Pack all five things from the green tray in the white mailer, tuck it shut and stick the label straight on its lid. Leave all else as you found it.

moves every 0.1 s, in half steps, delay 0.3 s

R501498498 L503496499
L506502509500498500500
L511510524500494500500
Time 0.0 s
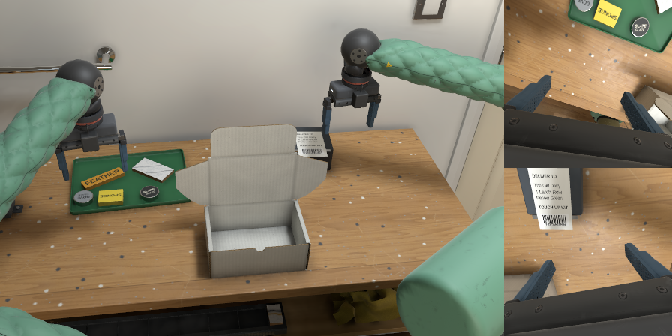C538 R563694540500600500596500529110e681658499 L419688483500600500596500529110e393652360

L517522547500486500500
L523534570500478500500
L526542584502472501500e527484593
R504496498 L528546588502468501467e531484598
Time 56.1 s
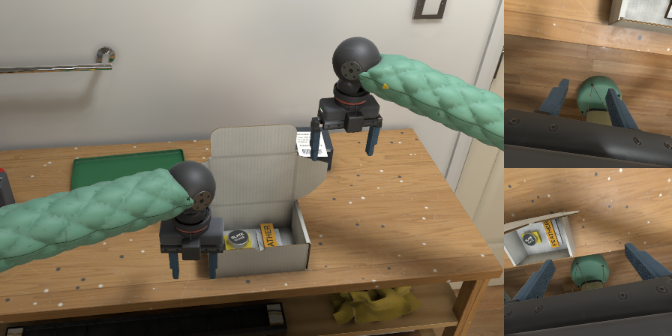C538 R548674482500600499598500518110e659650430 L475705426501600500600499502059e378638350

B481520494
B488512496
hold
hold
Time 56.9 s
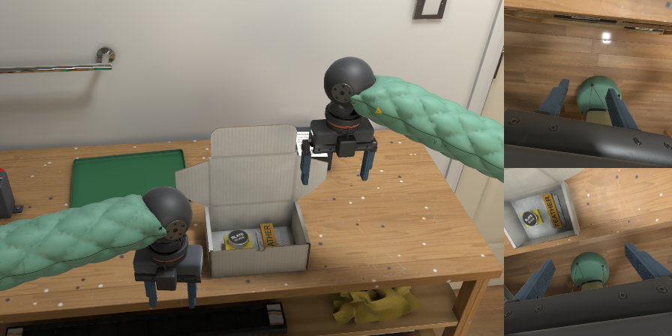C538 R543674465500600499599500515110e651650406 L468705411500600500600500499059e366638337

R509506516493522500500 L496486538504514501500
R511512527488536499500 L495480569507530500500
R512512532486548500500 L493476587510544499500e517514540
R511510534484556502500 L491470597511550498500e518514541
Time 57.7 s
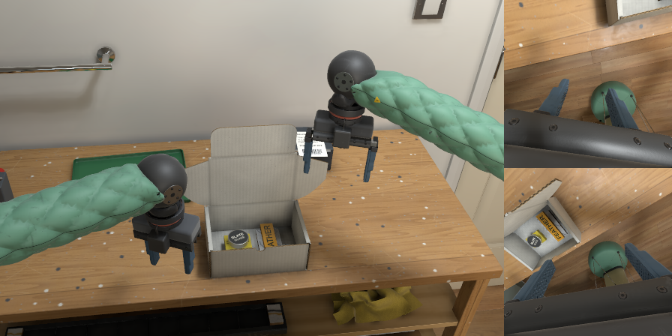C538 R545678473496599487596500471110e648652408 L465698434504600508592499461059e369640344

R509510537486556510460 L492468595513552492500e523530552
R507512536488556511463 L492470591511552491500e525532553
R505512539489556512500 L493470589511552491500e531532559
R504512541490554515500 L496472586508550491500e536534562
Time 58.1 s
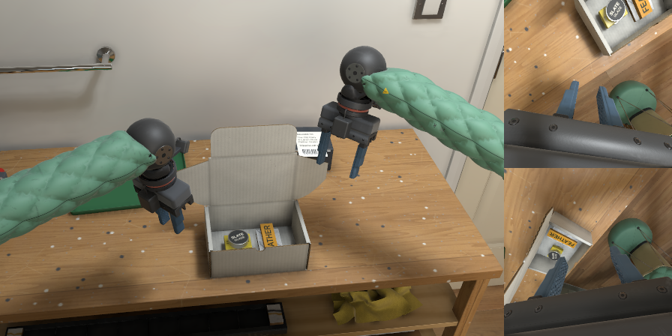C538 R547680481483596480576500435047e648654409 L463692455513598513572499430030e372645352

R506514545492556516500 L494472585507550490500e542536567
R507516548494556516500 L498474583506550487500e549536571
R507516548497552515500 L498478575506548487500e551534568
R503516538498540513500 L500490558506538492500
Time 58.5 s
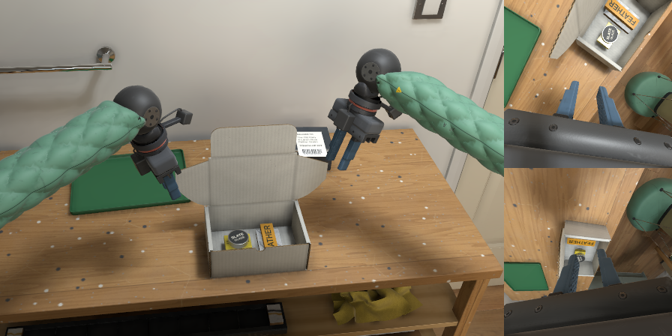C538 R548683489468593482548500412030e650657409 L462687471523597511545499411030e376649359

R497518522499524509500 L504502534503522495500
R494510508499512504500 L503502514
hold
L498496496502500501500
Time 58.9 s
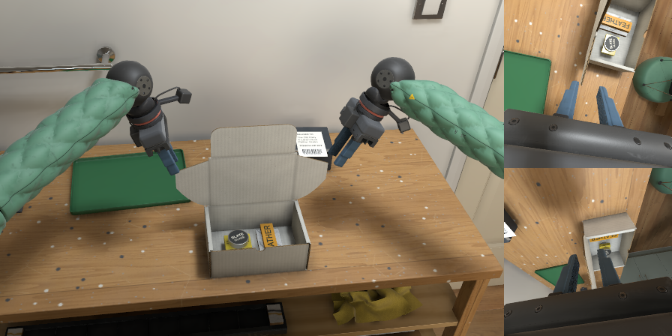C538 R548688499454588492516500401030e655662408 L461685486534594505515500401030e385655372

R501496496
hold
hold
R497498498
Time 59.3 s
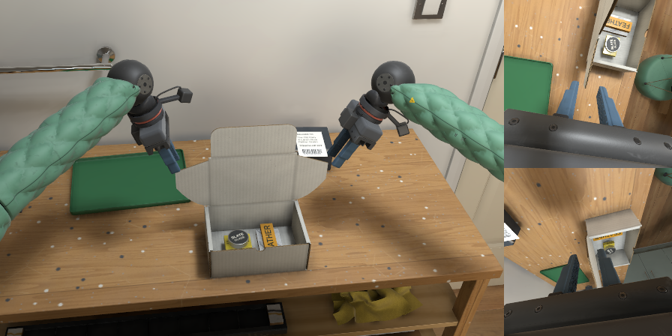C538 R548688499453588493514500401030e655662407 L462685487534594505514501401030e386655372

L497498498
hold
hold
hold
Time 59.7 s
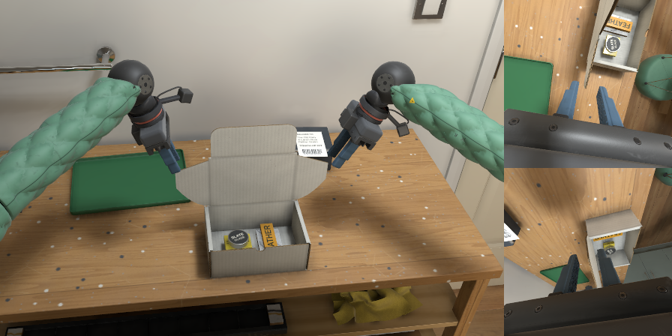C538 R548689499453588493514500401030e655662408 L462685487534594505514500401030e386655372

R497504498 L504502498
R494512498501500498486 L507510500500500500486
R489520498 L511522502
R485526497e481512514 L512528501
R482530495 L513532499
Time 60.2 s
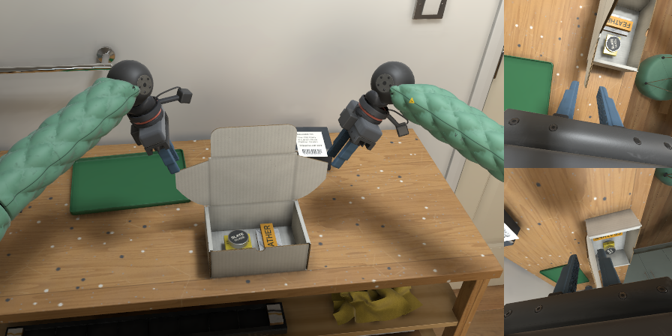C538 R548689499453588493514500401030e655663408 L462686487534594505514501401030e386656373

R482530495 L513530499
R486522496 L510526499e514518519
R491516496 L508518498e513514516
Le513512516
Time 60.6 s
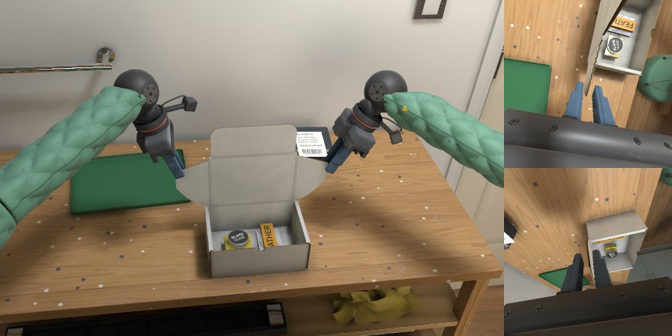C538 R545695499454589493514500401016e654664409 L464692488533594505514500401016e386659374

R498500496
hold
R499496497500500500484 L499498497498502499484
hold
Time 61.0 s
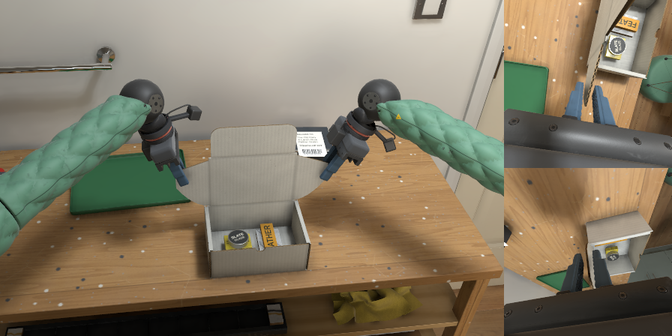C538 R543699499454588493514500401016e654665409 L466696488534594505514500401016e386660374

L498498499500500500500
hold
L499496497
hold
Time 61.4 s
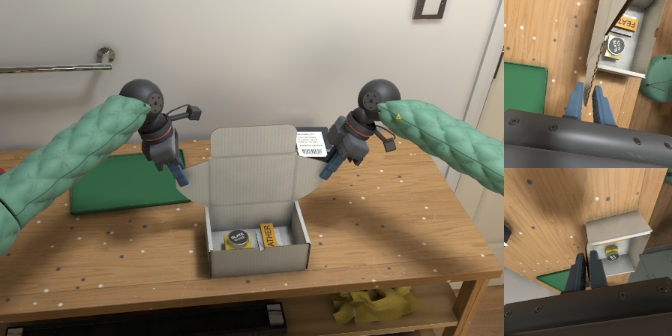C538 R543699499454588493514500401003e654665409 L466696488534594504513500401003e386660374

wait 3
L499494497
R499496497
hold
hold
R500496493500510500500 L500496493501492498500
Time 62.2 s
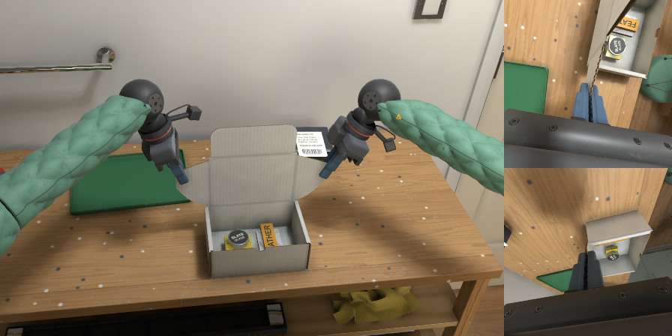C538 R543699499454588493514500401003e654665409 L466696488534594505514500401002e386660374

R501496488500520500500 L502496487501482498500
R502496479502530501500 L503496481501468498500e493494493
R501496474502540501500 L506496477500460500500e492488487
R497496472500544500500 L508496477498456499500e493488488
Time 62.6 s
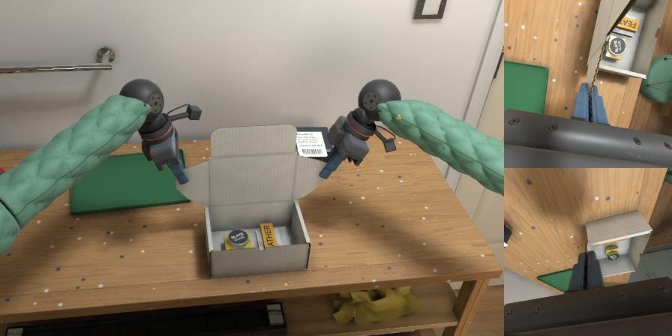C538 R543699499454588494512500401003e655665409 L466696488534594505516500401002e386660374

R494496472500546500500 L507496478498454499500e495488489
R493498474500546500500 L509498482500454500500e500484493
R491498474500546500500 L512498482500454500500e505480496
R491496474500546500500 L515496481498452499500e509476497
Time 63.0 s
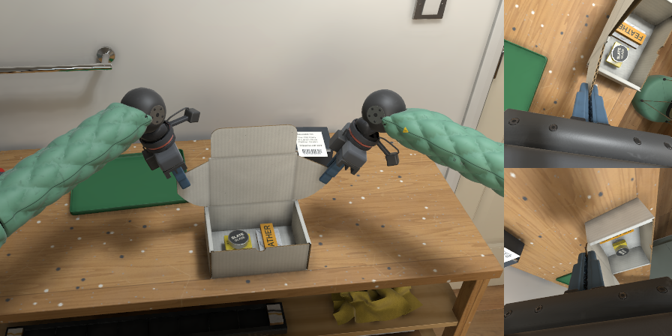C538 R543699494454588507485500401003e661662404 L467696484531594515541500409002e381656369

R488496475500546500500e487464494 L516496479498454499500
R485496476501546498500 L517496482500454500500
R481496478501546498500 L517496485500454500500
R480498479500546500500 L519496486498454499500
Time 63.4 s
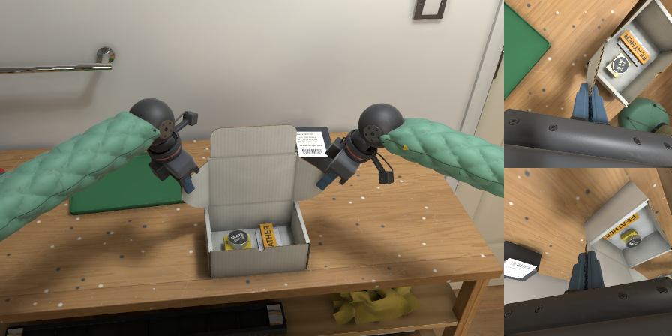C538 R541699489459588524450500414003e665653398 L469696480524594525572500431002e380648364

R481498482500546500500 L521498487498454499500
R478496483500546500500 L521498490498454499500e535470516
R478496483501546498500 L522496493500454500500
R477496484501546498500e443460513 L523496491500456500500
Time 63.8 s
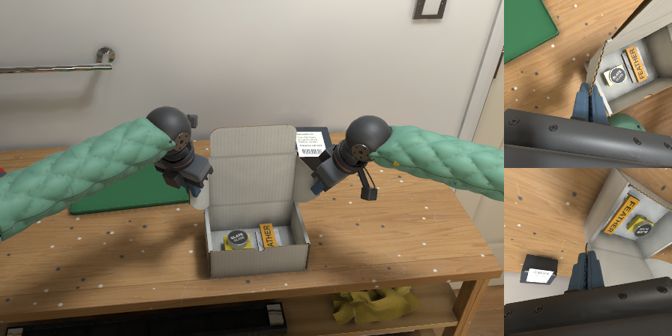C538 R538699484469588536424500435003e661645397 L473696477515594532591500458002e383642363

R476498486503546499500e439460512 L524498492503454499500
R474502485508544503500e445466511 L523500491507456500500
R478506483517540504500 L521504487516460501500
R486516478528528504500 L516512479528472502500
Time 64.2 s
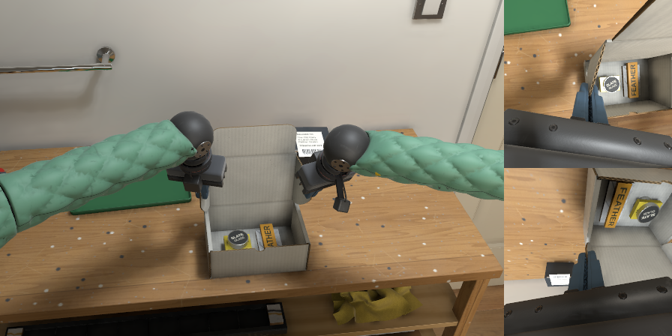C538 R533699482483588544407500464003e652635397 L478696476504594535600500491002e390634364

R495522475537516506500 L511518473538486504500e499486487
R499528476543506507500 L507524471543494504500e490492486
R503530478544502506500 L506528473544498506500e488502492
R502534482544500506500 L504532476544500506500e489514502
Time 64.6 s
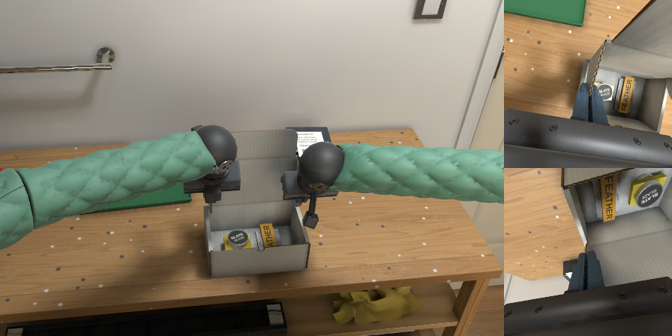C538 R529701478493580560401500488003e648630396 L481698473493587548599500516002e392628362

R500536486543500504500 L504534479543500504500e491526511
R501528488536500504500 L504526483536500504500e493528514
R499518490527500503500 L503518488525500502500e496526517
R499508494 L503506492513502502500
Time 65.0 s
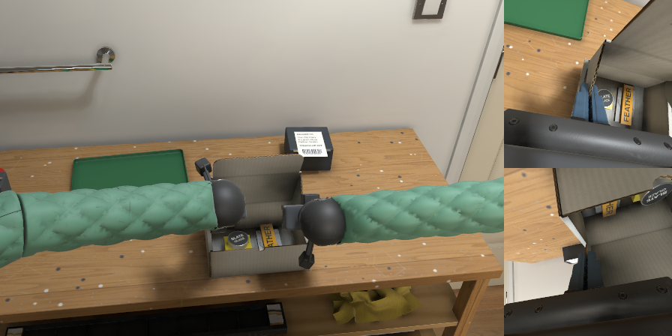C538 R530708474490556582401498489003e650634398 L482705468488567573599498517002e390629359

R498500496504500501500
hold
L501496498
L501496498500500500516
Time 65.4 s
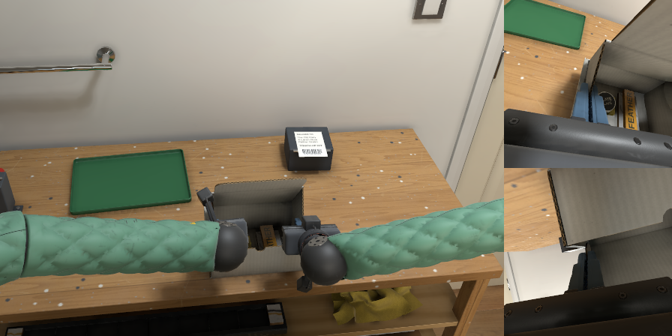C538 R530712473489542590401498489003e649638401 L483708467487554583599498517002e389631361

hold
hold
hold
L498496496
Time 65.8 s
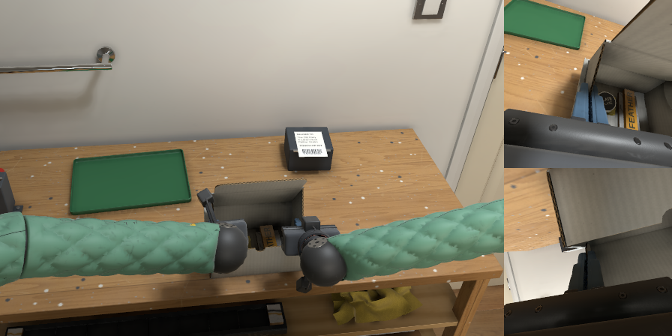C538 R530712473489542590401498489003e649638401 L483708466487554583599498517012e389631361

L501488484
L504478469500502500500
L507462457496508502500e491482477
L507452454490516508500e488470463
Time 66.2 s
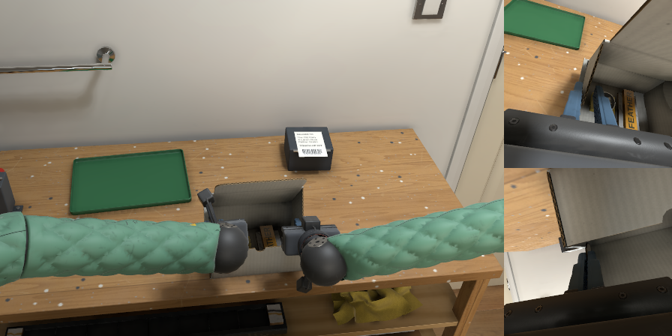C538 R530712473489542590401498489003e649638401 L483708466487554583599498517018e388631360

L507438468480530516500e488464453
L503432488472544520500e487464451
L499428502470550521500
L494428501470548521500
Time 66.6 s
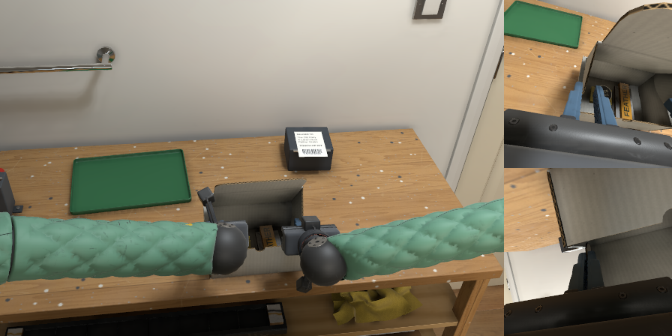C538 R530712473489542590401498489003e649638401 L484702459491557582599501511018e386627354

L498430499470550523500
L503432495470552523540
L512442496470552523540
L519452501467552524540
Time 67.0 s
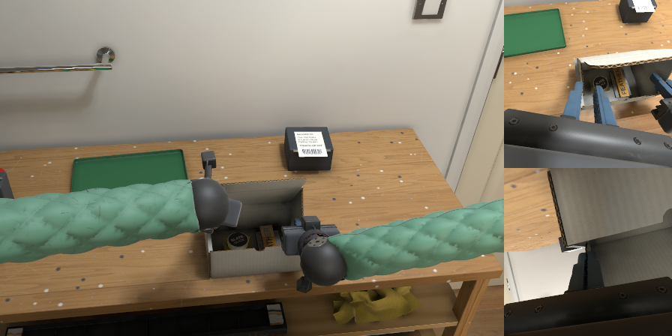C538 R530712473489542590401498489003e649638401 L484686458508574567595515472018e383619342

L529460507467554524540e544510563
L533464515469554525535e559508573
L536466529469554525500e578508585
L539470543469552525500e594512596
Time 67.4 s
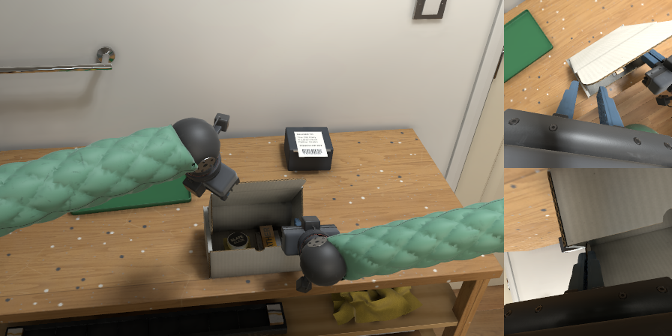C538 R529712473489542590401498489003e649638401 L486674458515589544574519436052e387620349

L542488557470550523500e608520605
L544506568470552523500e624530614
L544528563476542518500e614538600
L539544545485528512500e588540578
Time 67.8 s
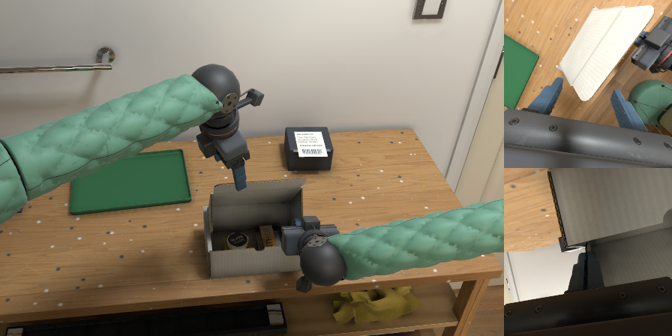C538 R529712473489542590401498489003e649638401 L493669464512597520546513412076e399620360

L524548507494514508500
L512546472
L503548456
L502556461e482522505
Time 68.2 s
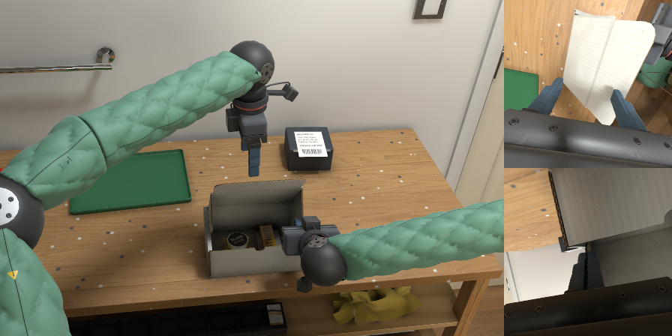C538 R530712473489542590401498489003e649638401 L503676477501600499515499401076e421626379

L503566473e489526512
L502566487500500500494e495532518
L499562504e501538524
L494558523e509540530
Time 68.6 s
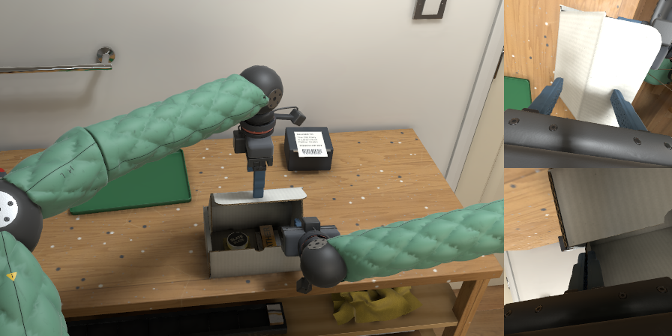C538 R530712473489541591401498489003e649638401 L504685471500600500514500401075e417628378

L493542524e513534528
L494526516
L497510505
hold
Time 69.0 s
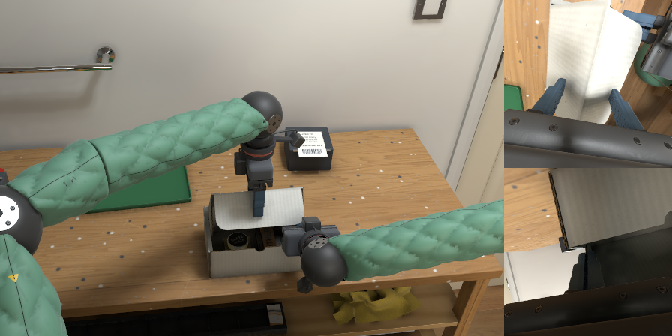C538 R530712473489542590401498489003e649638401 L504698472500600499514499401070e416633382

L497500501
hold
hold
R499496497503500499512
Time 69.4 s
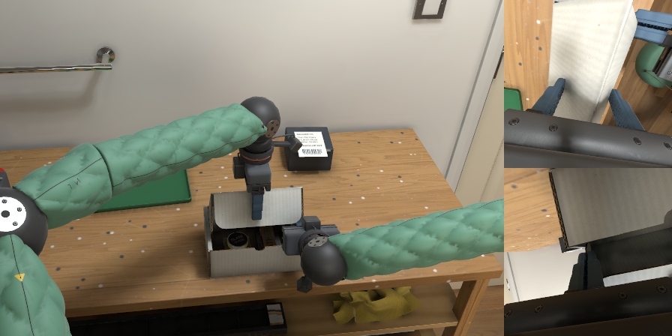C538 R530712473489543590401498489003e649638400 L504701474500600499514499401070e416634382

hold
hold
hold
hold
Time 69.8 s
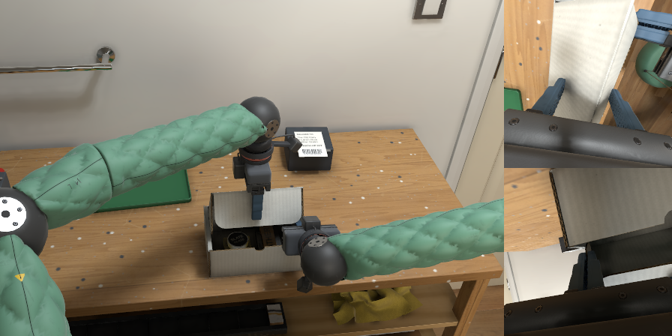C538 R530712473489542590401498489005e649638400 L504701474500600499514499401070e416634382

R499492487 L498498499
R502486472
R509474453499500497500e511488488
R518466440499498494500e518476476 L498498499501500498491
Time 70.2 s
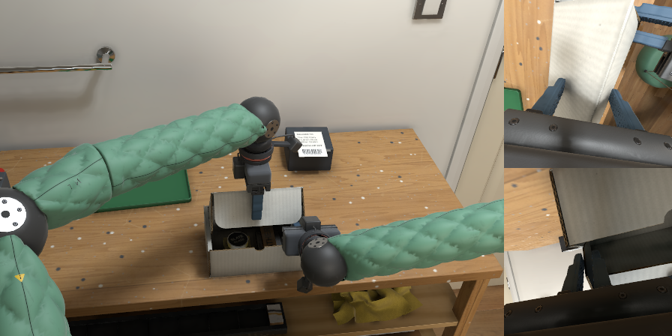C538 R530712472489542590401498489015e649638400 L504701474500600499514499401070e416634382

R536466457499490480500e532470463 L498500499503500499500
R555474493501482462500e550488461 L496502499507500500488
R560484533501476452500e555522474 L497508498511500502500
R551492558501476452540e550544493 L499512494513500502500
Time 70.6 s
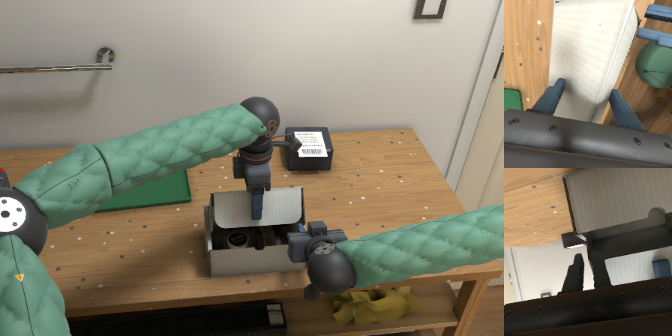C538 R534706463489543590401504486015e655633394 L504701474501600500514500401066e416634382

R533500580501476452500e519532508 L498518492515500503500
R516504592501476452500e494528523 L499522487518500502500
R503504600501476452500e475522531 L498526484518500502500
R502508602501478455500e472534539 L498526484518500502500
